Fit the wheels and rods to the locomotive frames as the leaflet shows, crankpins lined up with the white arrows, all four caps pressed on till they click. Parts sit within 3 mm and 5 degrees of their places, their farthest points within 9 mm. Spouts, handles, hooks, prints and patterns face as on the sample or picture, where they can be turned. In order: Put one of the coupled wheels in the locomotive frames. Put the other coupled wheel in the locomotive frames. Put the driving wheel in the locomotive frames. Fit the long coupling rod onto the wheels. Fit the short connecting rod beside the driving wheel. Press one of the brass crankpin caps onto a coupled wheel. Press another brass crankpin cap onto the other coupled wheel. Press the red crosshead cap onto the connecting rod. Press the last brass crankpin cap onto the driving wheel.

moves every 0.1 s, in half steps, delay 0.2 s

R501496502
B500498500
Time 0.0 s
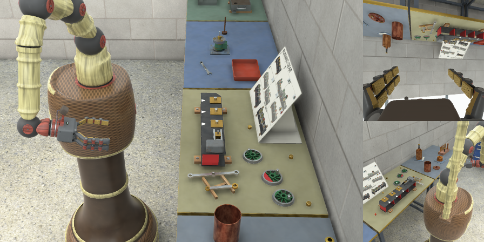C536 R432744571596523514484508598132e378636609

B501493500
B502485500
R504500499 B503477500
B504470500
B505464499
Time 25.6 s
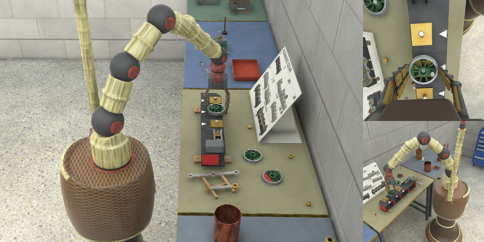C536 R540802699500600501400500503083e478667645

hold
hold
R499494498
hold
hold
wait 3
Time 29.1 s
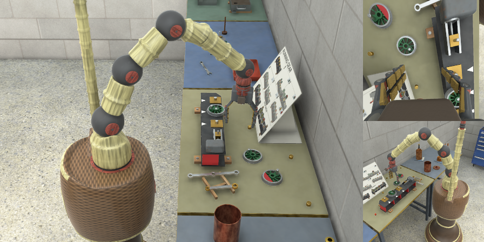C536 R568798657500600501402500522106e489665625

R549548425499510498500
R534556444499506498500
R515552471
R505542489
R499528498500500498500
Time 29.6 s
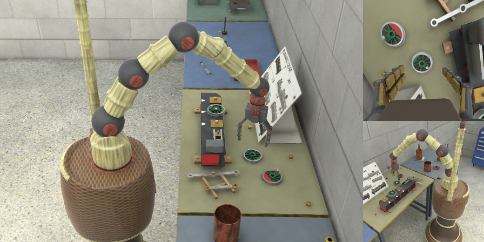C536 R579810640500600500404500529107e500673619

R497518497
R499508498
R499504498
hold
hold
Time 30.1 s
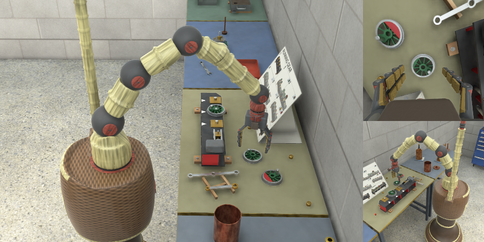C536 R579815639501600500404501529107e502676619

hold
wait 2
R500510500500502500500
R500522500500502500497
R500538500
R502542500500502500500
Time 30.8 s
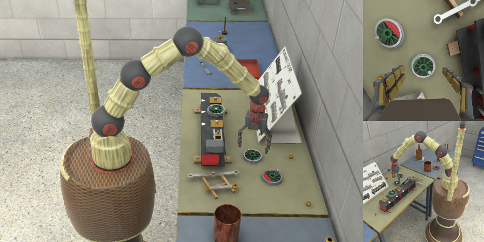C536 R579818640501600500405501530107e503678620

R500536500
R499522498
R497508497
hold
hold
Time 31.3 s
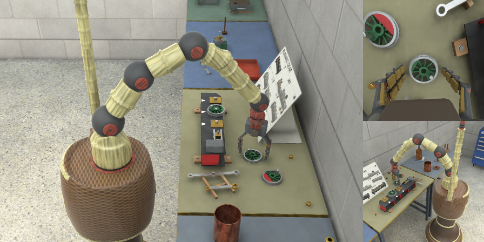C536 R579826640500600500405500531104e507682621

R499496498500500498465
hold
R499496498500500500500
hold
hold
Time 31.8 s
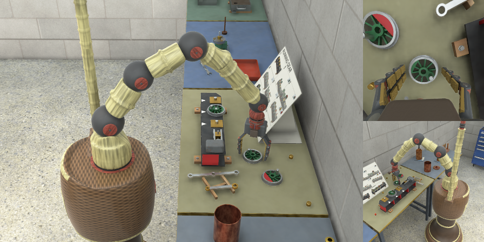C536 R579826640501600500405501531103e507682621

hold
hold
hold
hold
hold
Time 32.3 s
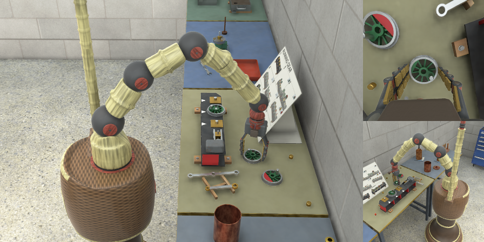C536 R579826640501600500405501531083e507682621

hold
hold
R499482498
R498464500
R497430503500498500500
R493404511500496500500
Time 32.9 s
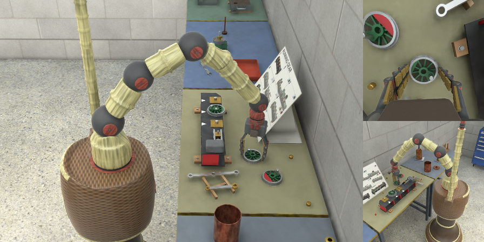C536 R579824640501600500405501531083e506681621

R487392528500492500500
R476400548500486500500
R465420568500480500500
R460436583500478500500
R453452592500476502500
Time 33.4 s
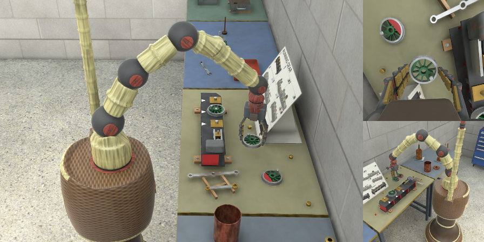C536 R577805645501600500403501525083e496671621

R452462596501472502500
R450468597502472500500
R452470597502472500500
R450472597502472500500
R450472597502472500500
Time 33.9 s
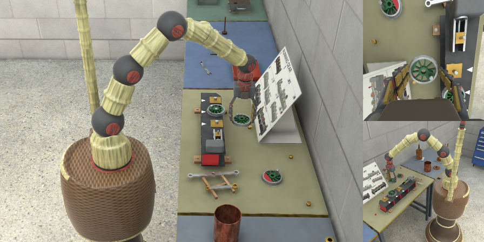C536 R565793672501600499400501501083e485665632

R450472597502474500500
R450470597502474500500
R450472597502472500500
R450474597500472500500
R450480597500472500500
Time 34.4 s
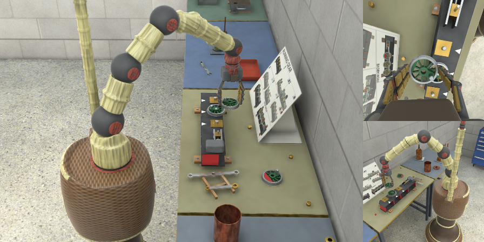C536 R553787698501600500403501476083e479665643

R452490596502474500500
R458514580501478502500
R470534559502482500500
R483546529502490500500
R494540509
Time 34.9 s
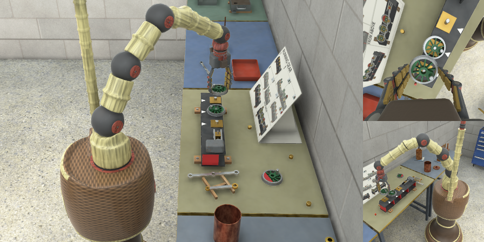C536 R542787721501600499411500455083e477670654

R497526497
R497514495
R497504495
R499502498
hold
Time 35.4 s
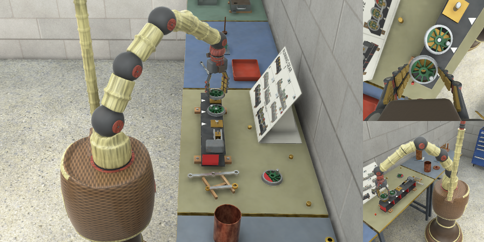C536 R540795724501600500412501453083e478673657

R499498498
hold
hold
hold
R499496498
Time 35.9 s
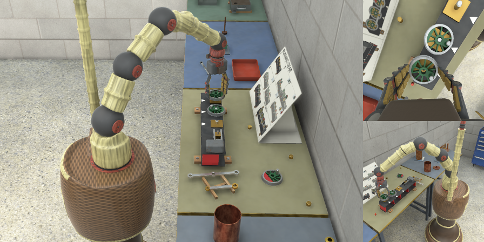C536 R540796724501600500412501453083e478674657

R499500498
R497502497
hold
hold
R499494498
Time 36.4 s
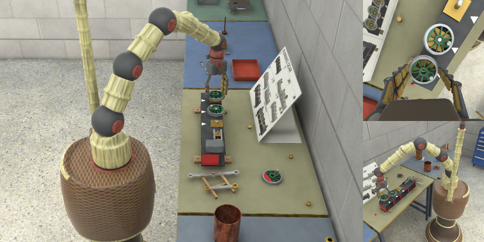C536 R540797724501600500412501453083e478674657

hold
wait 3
R499496498502498500500
R498498500
R499500498
R499500498
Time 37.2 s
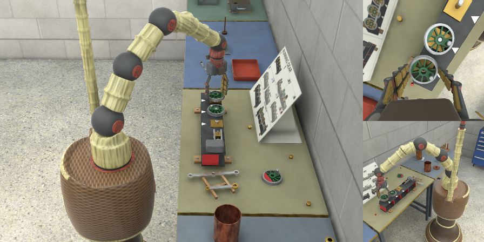C536 R540798724501600501412501452083e478674657

hold
R499496498
R497496497
hold
R497496497
R498496500
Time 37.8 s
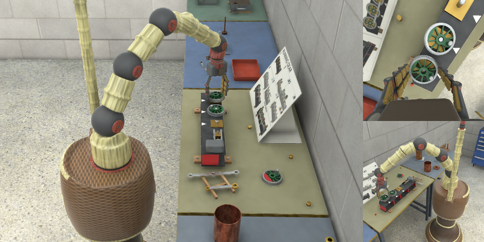C536 R540799724501600501412501452083e479674657

hold
R500498498
hold
R499500498
R499504498
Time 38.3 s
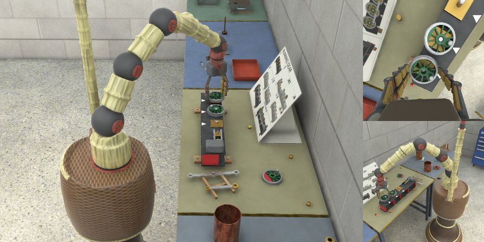C536 R540799724501600501412501452083e479675658

R499508498
R499508498
R499504498
R499502498
R499502498
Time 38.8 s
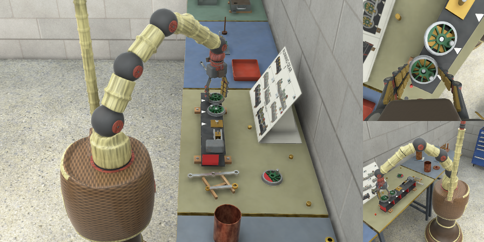C536 R540802724501600501412501452083e480676658

hold
hold
R499498498500500500510
R499498498500500500509
hold
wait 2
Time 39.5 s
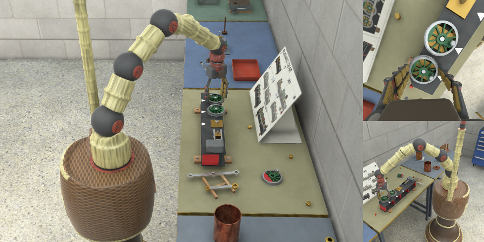C536 R540802724501600501412501452083e480676659

hold
R497496497
hold
R499488498
R499472498
R499446498
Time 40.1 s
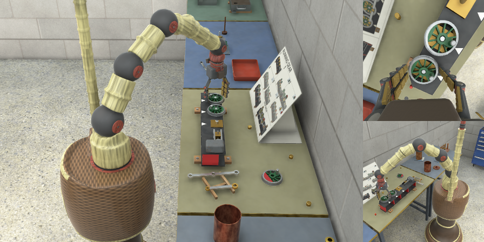C536 R540803724501600501412501452092e480676659

R499420498
R503414488
R513424472
R524454444500502500503
R540478417500504500500
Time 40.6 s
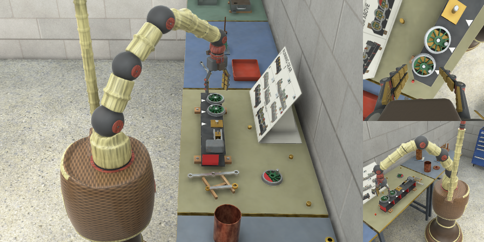C536 R541789724501600501412501452092e476671655

R547500398500504502500
R550512393500504500500
R548516394500504500505
R548516396498504500500
R546518396498504500500
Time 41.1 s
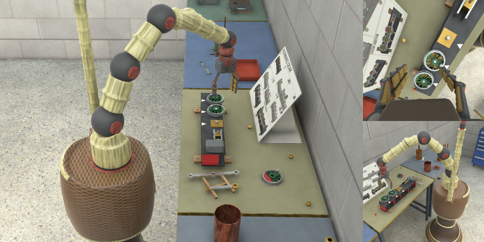C536 R551786701501600501411501455095e479665641

R548520396498504500500
R550520395499504498503
R548520394498504500500
R548520394500504500500
R548518396
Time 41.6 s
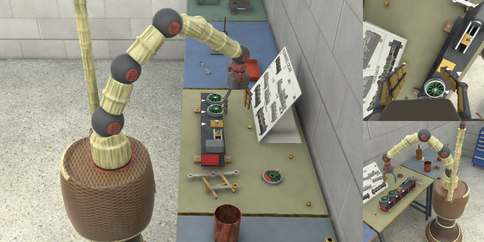C536 R564791674501600501409501458100e486666631

R549518397499504498500
R549518397499504498500
R549520397499504498504
R548520394498504500500
R548520394498504500505
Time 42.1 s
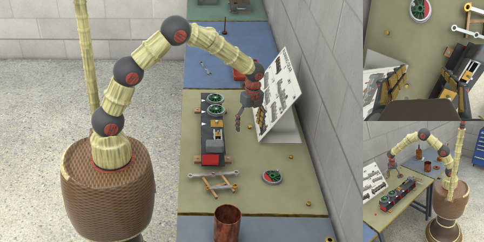C536 R575796651501600501408501461100e492668622

R549518397
R548520396500504498504
R549522397
R544526402499504498500
R541530413
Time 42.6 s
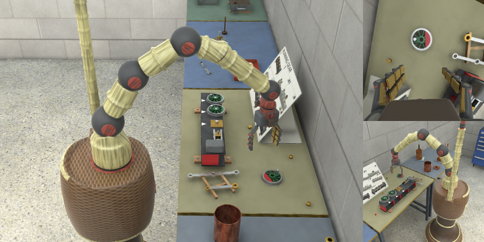C536 R589803621501600501407501464107e503675608

R530534435498502500500
R518536461498502500500
R506530483
R499520496
R496510499
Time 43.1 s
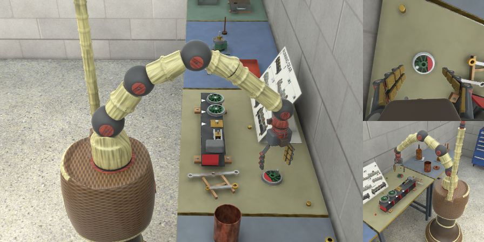C536 R597812604500600501406501466107e510683601

R498506501
hold
R498500500
hold
hold
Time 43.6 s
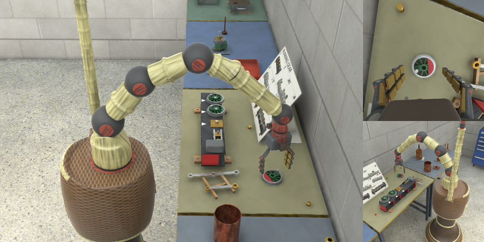C536 R597815604501600500406501466107e511684602

hold
R498498500
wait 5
R498496500
hold
hold
R497508503500498500500
R495522503500496500497
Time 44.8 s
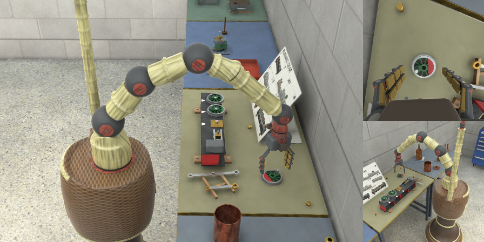C536 R597815604501600500406501466107e511684602

R493538504500496500500
R495542503500496498500
R495536503
R496522499
R498506500
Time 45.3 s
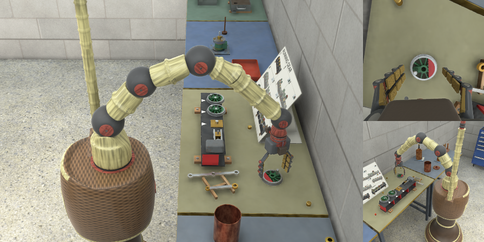C536 R596822605501600500407501463106e513687602

Re518506500
R498496500
R498498500500500500465
hold
hold
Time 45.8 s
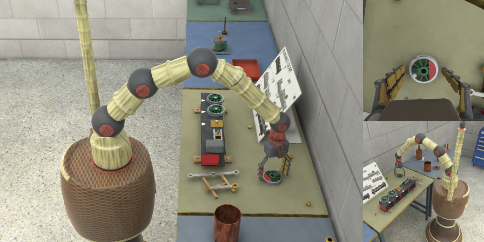C536 R596825605502600500407502463104e515688602

hold
hold
hold
hold
hold
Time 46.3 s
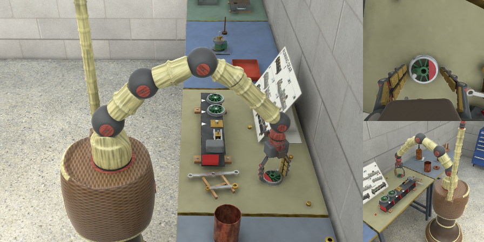C536 R596826605502600500407501463088e515688602

hold
hold
hold
hold
R498482500
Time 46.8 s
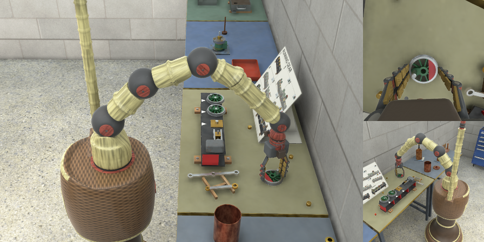C536 R596826605502600500407501463083e515688602

R495464503500494500500
R483440521500476500500
R464428537500456500500
R453430550500442500500
R448444555500436500500
